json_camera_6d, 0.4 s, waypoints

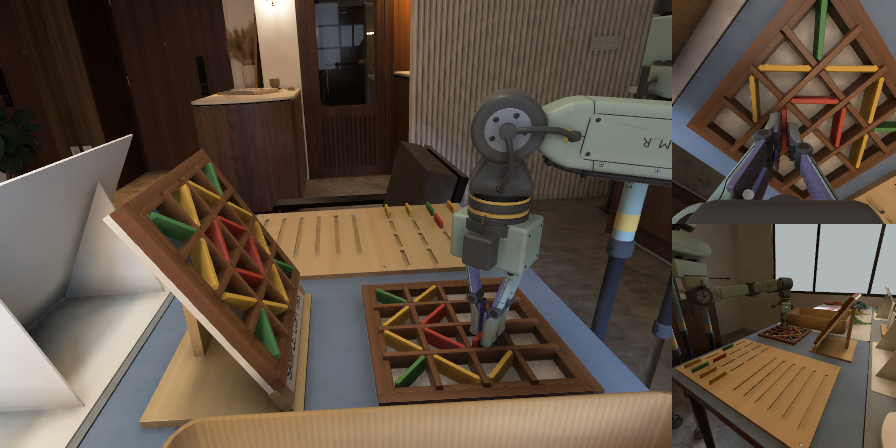R 188 125 501, 6 92 38, -72 -23 65, 7. Base. Camera 354, -5 -92 -38
{"arm": {"position": [0.188, 0.125, 0.501], "rotation": [-0.689, 0.312, -0.654, -0.722, -0.226, 0.654], "gripper": 0.007}, "base": [0.000, 0.000, 0.000]}

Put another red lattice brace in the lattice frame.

{"arm": {"position": [0.188, 0.125, 0.501], "rotation": [-0.689, 0.315, -0.652, -0.722, -0.227, 0.653], "gripper": 0.021}, "base": [0.000, 0.000, 0.000]}
